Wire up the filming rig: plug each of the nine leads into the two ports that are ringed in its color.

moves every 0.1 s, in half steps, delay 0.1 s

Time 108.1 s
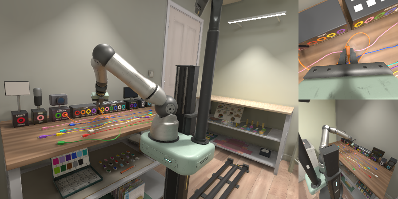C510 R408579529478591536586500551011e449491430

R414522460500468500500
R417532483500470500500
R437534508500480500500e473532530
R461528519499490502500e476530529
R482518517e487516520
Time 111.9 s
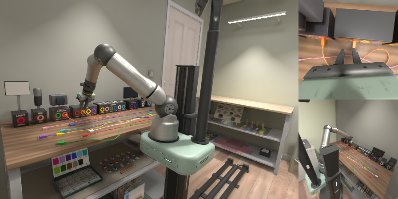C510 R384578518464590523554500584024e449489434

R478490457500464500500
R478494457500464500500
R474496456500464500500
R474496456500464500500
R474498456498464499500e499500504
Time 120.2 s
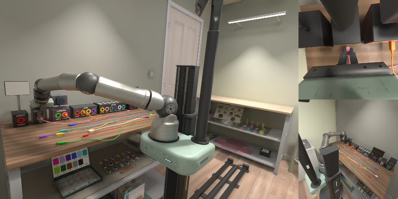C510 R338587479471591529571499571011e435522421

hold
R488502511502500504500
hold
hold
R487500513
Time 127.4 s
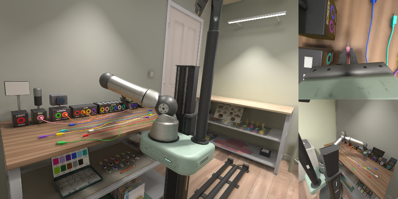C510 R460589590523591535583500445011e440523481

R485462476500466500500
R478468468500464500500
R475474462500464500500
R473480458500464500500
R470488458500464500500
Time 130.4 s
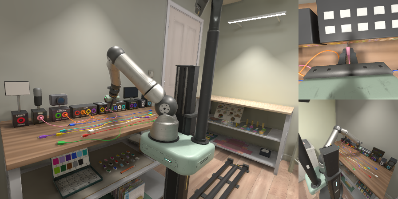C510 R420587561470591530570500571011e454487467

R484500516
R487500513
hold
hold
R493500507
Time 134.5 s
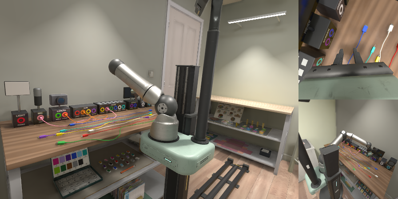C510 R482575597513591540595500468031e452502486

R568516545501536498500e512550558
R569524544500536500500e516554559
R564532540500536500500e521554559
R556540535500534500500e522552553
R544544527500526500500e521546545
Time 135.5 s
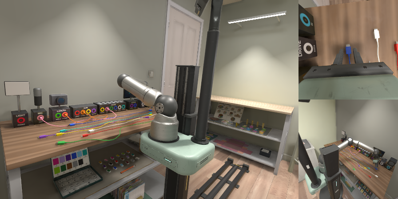C510 R507589612530591530571500429031e460523510

hold
R499512502500498500500
R499526502
R499530502
R500526500
R500518500
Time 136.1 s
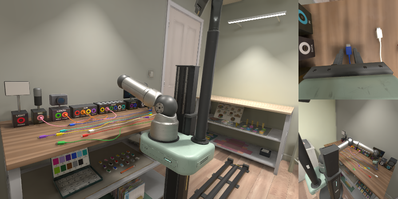C510 R506593612530591530571500430031e460525510

R500508500
R500502500
R500500500500500500469
hold
hold
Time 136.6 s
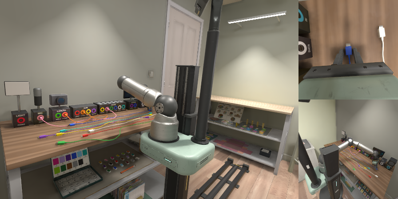C510 R506595612530591530571500430019e460526510

hold
R500496500
R501480498500498500500
R502462497500494500500
R499460497500484500500e499472487
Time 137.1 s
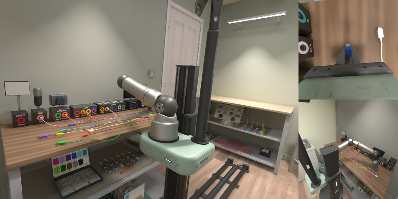C510 R507592612529591531572500431019e460525510

R497468498500472500500
R492474497500466500500
R488472497500464500500
R483474496500464500500
R481478497500464500500
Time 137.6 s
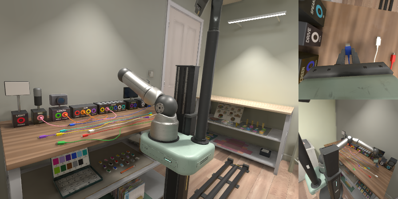C510 R504584611520591538589500454019e461514507

R476482496500464500500
R473486494500464500500
R470490494500464500500e511470491
R469494496500464500500e512476493
R469498496500464500500e515476496
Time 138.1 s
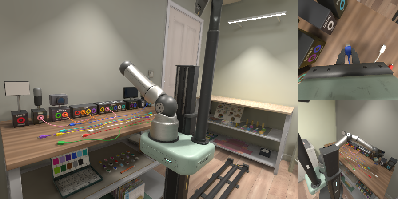C510 R497580610506590542599500487019e464503503

R472500496500464500500e518476498
R471502497500462500500e519478501
R469502496500462500500
R468502498499464502500
R469504499499464502500
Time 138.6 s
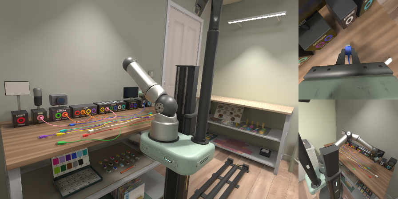C510 R489580609491590542598500522019e469497503

R470506502500464500500
R470508502500464500500
R471510504500462500500
R473512508500464500500
R474512509500464500500
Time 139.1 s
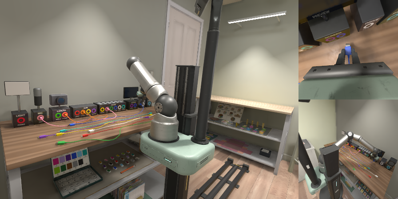C510 R481582610477591536584500554019e475495506

R476516511500466500500
R479518513500478500500
R482518517500490500500e498528518
R486512510500496500500
hold
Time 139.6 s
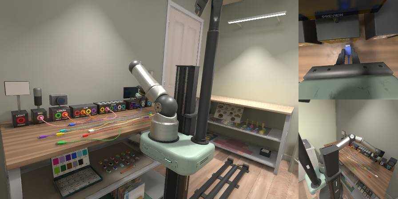C510 R475587613470591530570500571019e478501512

hold
hold
R498500503
R494500506
R493500507
R492500509
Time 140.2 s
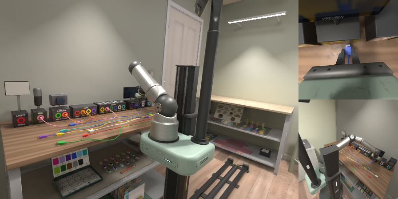C510 R474587614470591530570500571019e477502513

R489500512
R484500516
R479500520
R477500521
R477502521505500503500
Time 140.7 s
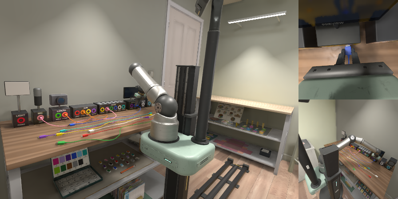C510 R473587616471592528570500571019e477505515

R483500515
R490500508
R497500501
R499500497
hold
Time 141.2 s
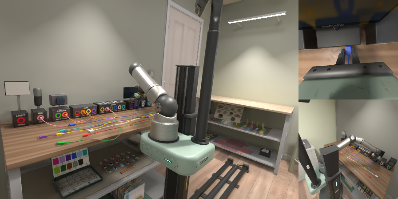C510 R472587616471591529570500571019e477504514

hold
R499500497500500500510
R499500497500500500509
hold
R502500501
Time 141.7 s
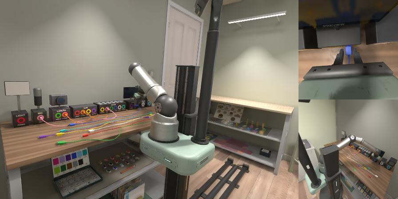C510 R472587616470591530570499571028e477503514

R503496499
R508478488499498502500
R509458472500494500500
R493452445500484500500
R470458422500474500500e489442447
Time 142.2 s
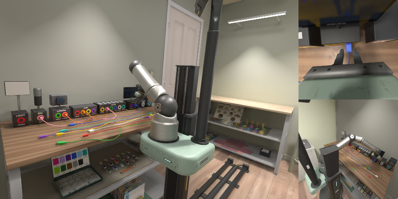C510 R473582613469590530569500572028e478499511

R453472411498470499500e484448441
R443486409498468499500e486454442
R437496410500468500500e489460445
R436498409500468500500e489464447
R436500409498468499500
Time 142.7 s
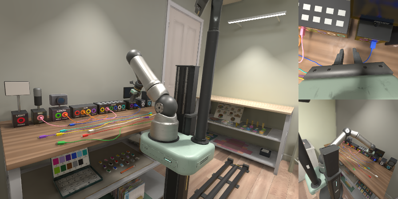C510 R460575590462590520547499588028e475485496

R434500411498470499500
R434500411500470500500
R434498411500468500500
R436498412498468499500
R434500411498468499500e493484457
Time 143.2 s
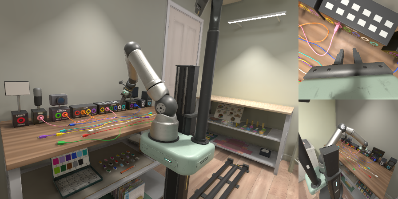C510 R442575565459591509519499598028e474477482

R434500411499470502500e492486458
R434498411499470502500e495488461
R434500411500468500500
R434500411500468500500
R436498412500470500500
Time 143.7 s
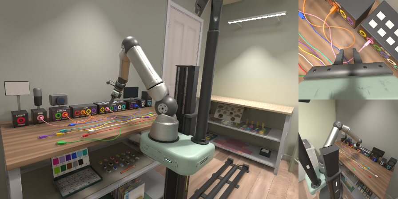C510 R424575541458591496489499599028e472473471

R436498412498470499500
R434498408498468499500
R434500411500468500500
R434502411499468502500e481506468
R436504412500470500500
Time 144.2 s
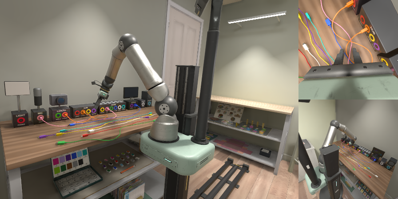C510 R406575516462591483460500592028e470471462

R436510412500470500500
R438520413500468500500
R442538421500470500500
R451548429499472502500
R465548448499482502500
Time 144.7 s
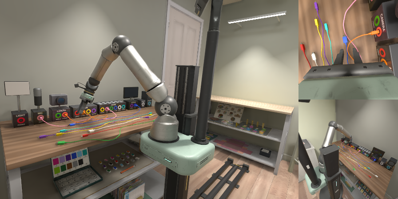C510 R389580492468591473435500576028e462476456

R476542467500492500500
R489526483500496500500
hold
hold
hold
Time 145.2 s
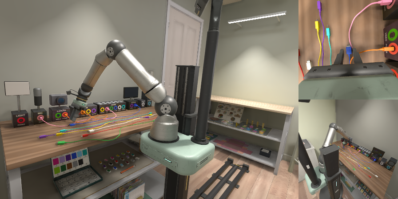C510 R384588484471591470428500569028e457481455

R500514500
R500528500500502500500
R500530500
R500524500
R500516500
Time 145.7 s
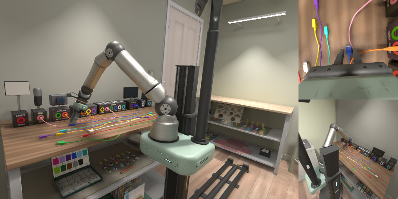C510 R383593484470591470428500570028e455483456

R500510500
hold
hold
R500502500498500499472
hold
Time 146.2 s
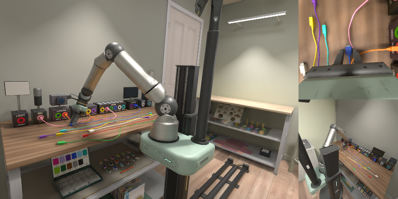C510 R383595484470591470428500570028e454484457

hold
hold
R501498498e499500490
R502480497500502500500
R504460498500506500500
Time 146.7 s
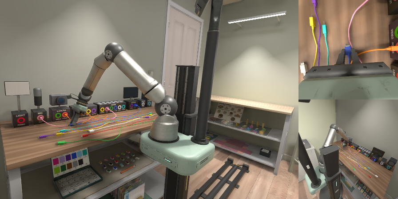C510 R384595484471591469429500570019e454484456

R508454506500518500500
R511460509500530500500
R516464516500536500500
R520468521500536500500
R524476525501536498500
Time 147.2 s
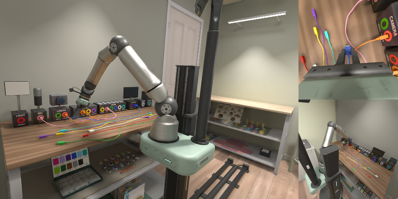C510 R387584486464590477447500585019e461477452

R527482528501538498500
R528486530500538500500
R528490533500538500500
R528492533500538500500
R529494532500538500500
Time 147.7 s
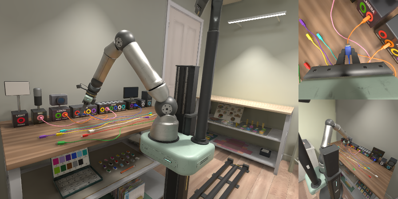C510 R394579494459591492480500598019e468471449

R529498532501538498500
R530500534501538498500e506494484
R528498533502538501500e504496483
R528498533500538500500
R530500534500538500500
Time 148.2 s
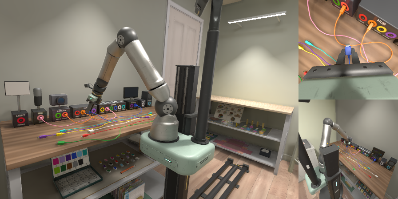C510 R402578503458591507517500599019e471468445

R530500534500536500500
R528500533500536500500
R527500532501538498500
R528500533501538498500
R531500533500538500500
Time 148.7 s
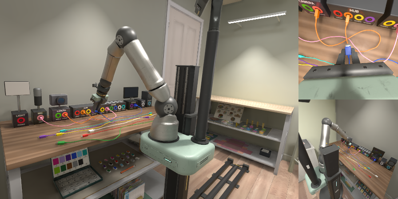C510 R410578513464591521551500586019e471468442

R530500534500538500500
R528500533500538500500
R527500532501538498500
R529500532501538498500e468528472
R528498533502538501500e467530473
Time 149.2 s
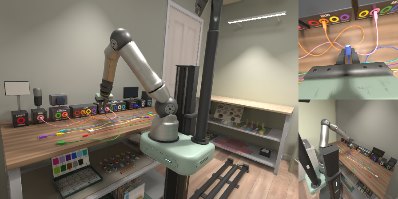C510 R418578522474591533578500563019e466472436

R530498534502538501500
R528500533500538500500
R528500533500538500500
R528500533500538500500
R528500533500536500500
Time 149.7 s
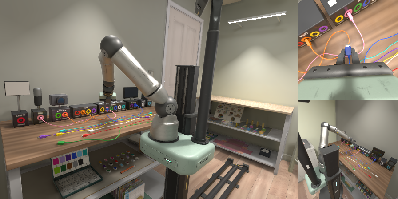C510 R426578531487591540595500530019e457481431

R528500533500536500500
R527500535500538500500
R528502533501534498500
R529502536501528498500e470538516
R543502555500516500500e483516544
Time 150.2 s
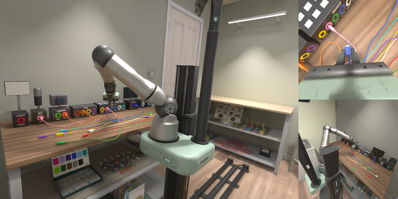C510 R434578540502590543600500497019e448492431

R556504578e497496577
R562506587
R557506581
R544506568
R531506552
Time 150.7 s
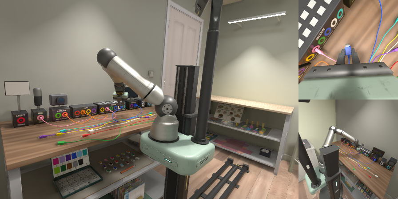C510 R449580561503591542600500492019e447493450

R507502529500488500500
R488500514500476500500
R478498507502468501500e523476520
R476500508500464500500
R474500509500462500500
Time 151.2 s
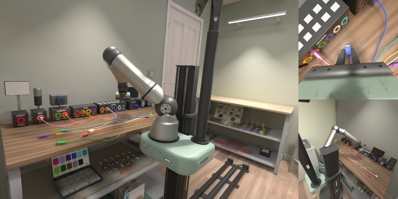C510 R448580567495591542599500512019e451489460

R476502511500462500500
R476504511500462500500
R476506511500462500500
R478508512499462502500
R481510511499462502500
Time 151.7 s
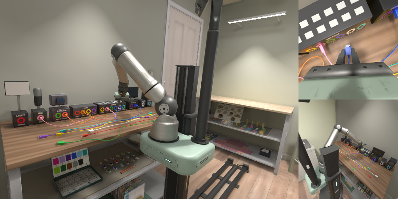C510 R441581570481591538589499546019e459483469

R482512512500462500500e518502538
R482514512500464500500e510508535
R484520513500476500500
R487518516500486500500
R490512508
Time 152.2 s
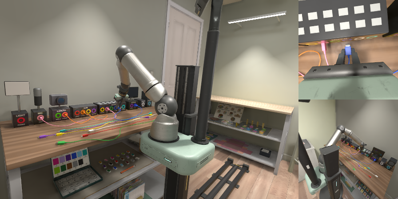C510 R437585574471591530571500570019e463484479

R496504502
hold
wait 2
R499500502
R495500504
R493500507
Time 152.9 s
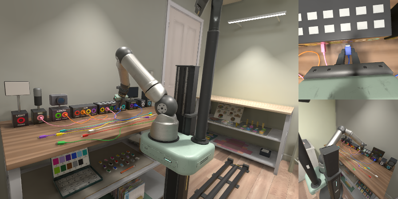C510 R436586575470591530570500571019e462485481

R491500511
R487500513
R486500514
R481500518
R478502519
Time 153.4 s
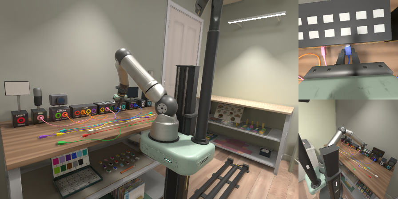C510 R434586577471591529570500571019e461488482

R482502517
hold
R491502506
R500502500
R502502497
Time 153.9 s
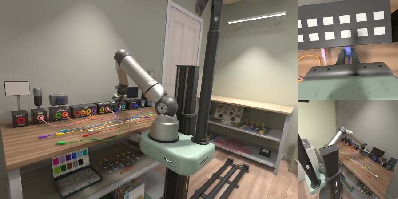C510 R433586577472592528571500571019e460488483

hold
hold
R502500497500498500510
hold
hold
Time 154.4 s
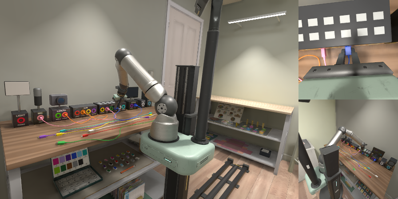C510 R433587577470590530570500571029e462487482

hold
R501496498
R507480490
R511462476500496500500
R503454449500484500500
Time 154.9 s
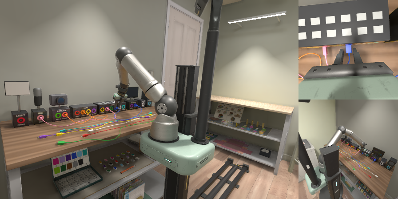C510 R434583575470590530570500572029e462485481

R488458427498472499492
R475470411498464499500
R463484404500462500500e525464454
R456494401500462500500
R453498401498464499500
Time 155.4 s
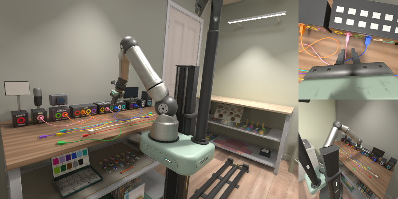C510 R429575553462590520546499589021e471473470

R453500404498464499500
R453500404500462500500
R453500404500462500500
R453498404500462500500
R454498402497464501500
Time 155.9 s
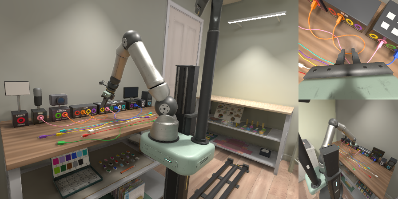C510 R416575527458591506512499599021e475468461

R454500402497464501500e499494473
R452500403500462500500
R452500403500462500500
R453498404500462500500
R453500404500464500500
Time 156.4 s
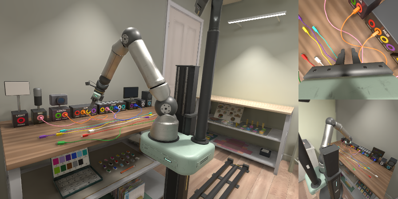C510 R403575500459591490477500597021e476466454

R454502402500464500500
R454506402500464500500
R455514405500462500500
R456524408497462501500
R460538416497464501500
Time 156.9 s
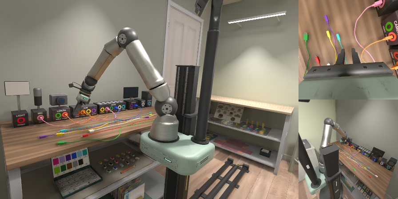C510 R390577473465591477444500583021e472468448

R467550427500468500500e457534486
R477550448500480500500e463530487
R486540467500490500500
R496522485
hold
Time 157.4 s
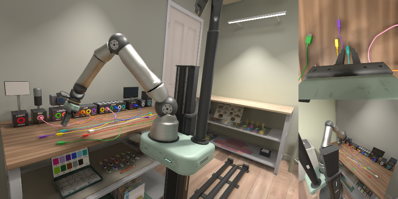C510 R383589458471591470428500570021e462476445

R500498500
hold
hold
hold
R500514500
R498526499499498502500
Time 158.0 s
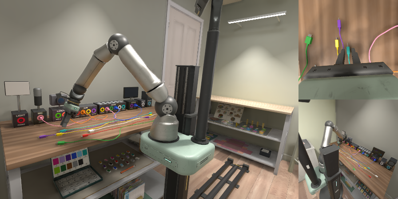C510 R383589458471591470429500570021e461476445

R500528500
R502524501
R500516500
R498508499
R500502500
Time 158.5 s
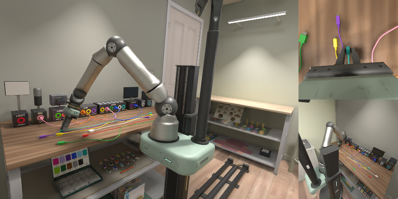C510 R383595458471590469428500569021e458479447

hold
R500500500500500500479
hold
hold
hold
